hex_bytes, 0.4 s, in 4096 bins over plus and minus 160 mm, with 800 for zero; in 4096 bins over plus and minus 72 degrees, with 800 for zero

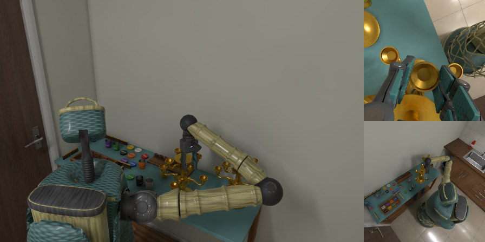R 74 912 1263, 6 99 -14, -94 0 -35, 42. Camera 1174, 2 46 89, 100 -4 0

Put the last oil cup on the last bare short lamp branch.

7FE80280A80080080084C
